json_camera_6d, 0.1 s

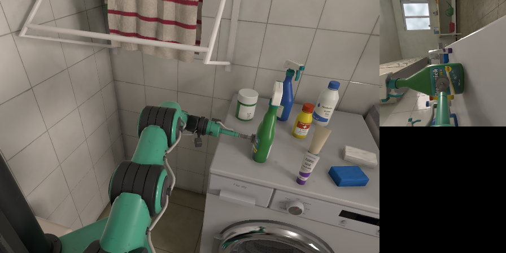R 228 44 867, 96 24 -13, -12 80 58, 0. Camera 1450, 4 -81 -58
{"arm": {"position": [0.228, 0.044, 0.867], "rotation": [-0.244, 0.546, -0.801, -0.121, 0.803, 0.584], "gripper": 0.000}}

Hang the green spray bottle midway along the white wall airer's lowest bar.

{"arm": {"position": [0.229, 0.041, 0.863], "rotation": [-0.176, 0.557, -0.812, -0.120, 0.806, 0.579], "gripper": 0.000}}
